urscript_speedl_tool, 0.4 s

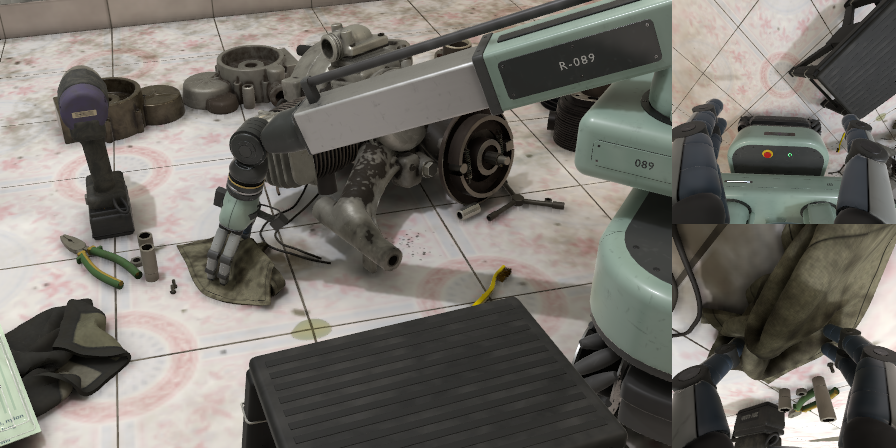R -207 868 1236, -25 97 8, -31 0 -95, 85, tips 0 -52 145, 12 50 147, -12 50 147. L 338 370 526, 0 100 0, -85 0 53, 126, tips 0 75 145, 12 -74 147, -12 -74 147. Camera 895, -2 54 84, 100 3 0

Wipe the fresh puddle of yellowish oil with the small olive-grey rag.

speedl(in_tool([0.005, 0.000, 0.017, 0.00, 0.00, 0.00]), a=5) # right
rq_move(128) # right
set_thumb([0.000, 0.036, 0.000]) # right
set_index([0.000, -0.031, 0.000]) # right
set_middle([0.000, -0.031, 0.000]) # right
speedl(in_tool([0.000, 0.000, 0.000, 0.00, 0.00, 0.00]), a=5) # left
rq_move(0) # left
set_thumb([0.000, 0.000, 0.000]) # left
set_index([0.000, 0.000, 0.000]) # left
set_middle([0.000, 0.000, 0.000]) # left
